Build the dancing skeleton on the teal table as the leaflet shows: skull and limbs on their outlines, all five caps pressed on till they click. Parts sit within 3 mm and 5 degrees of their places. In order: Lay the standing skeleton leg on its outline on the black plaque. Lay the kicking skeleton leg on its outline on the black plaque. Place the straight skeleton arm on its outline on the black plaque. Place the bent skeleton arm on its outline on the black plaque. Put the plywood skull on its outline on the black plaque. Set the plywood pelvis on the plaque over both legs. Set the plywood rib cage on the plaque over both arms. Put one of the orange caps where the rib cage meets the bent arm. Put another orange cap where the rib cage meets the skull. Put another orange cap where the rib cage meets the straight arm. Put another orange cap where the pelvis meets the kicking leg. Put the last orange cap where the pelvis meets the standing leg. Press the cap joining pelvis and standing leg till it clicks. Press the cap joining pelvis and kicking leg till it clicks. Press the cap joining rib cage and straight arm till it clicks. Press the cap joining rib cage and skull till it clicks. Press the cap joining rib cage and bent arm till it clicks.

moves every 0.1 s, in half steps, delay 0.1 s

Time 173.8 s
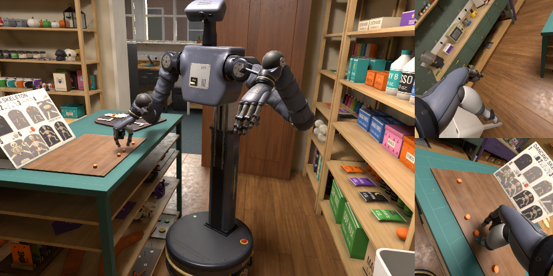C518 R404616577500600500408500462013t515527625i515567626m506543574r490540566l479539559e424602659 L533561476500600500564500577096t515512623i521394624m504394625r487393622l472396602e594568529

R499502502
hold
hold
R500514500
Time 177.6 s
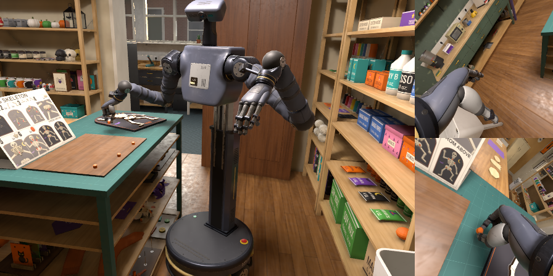C518 R364608655501600499405501532002t515534624i516558626m506545563r490543556l478542551e439586705 L533562476500600500564500577096t515512623i521394624m504394625r487393622l472396602e594568529

R464500628502534501500e524492514
R469502628502534501500e518492514
R473502630502532501500e512492511
R476502631502532501500e506492510
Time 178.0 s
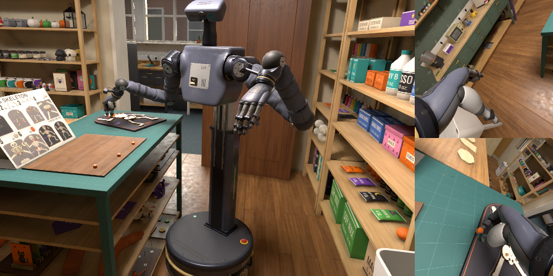C518 R355608687500600500418500558002t515534624i516558626m506545563r490543556l478542551e445584709 L533562476500600500564500577096t515512623i521394624m504394625r487393622l472396602e594568529

R479502630502534501500e500490509
R483500626502534501500e494488508
R487500614502530501500e491488509
R492504599500524500500
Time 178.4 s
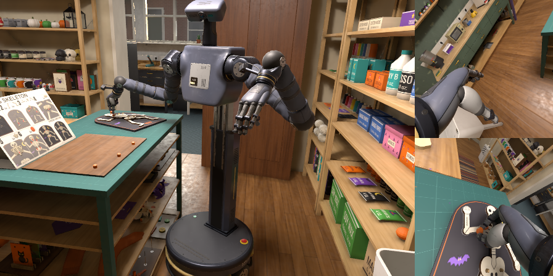C518 R351608716500600500435500576002t515534624i516558626m506545563r490543556l478542551e444581711 L533561476500600500564500577096t515512623i521394624m504394625r487393622l472396602e594568529

R494510578500520500500
R496516556502514501500
R499518533503508499500
R501514516503504499500t502511497i502489496
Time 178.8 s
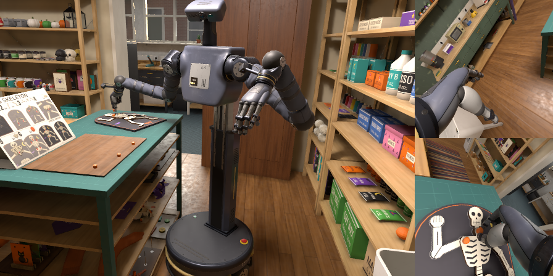C518 R350611731500600499445501584002t515534624i516558626m506545563r490543556l478542551e442580711 L533561476500600500564500577096t515512623i521394624m504394625r487393622l472396602e594568529

R499506506502502501500t501507498i501492497
Rt501506498i501493498m500500502r500500501l501500501
Rt501507498r500499502l501499502
Ri501494498m500499503
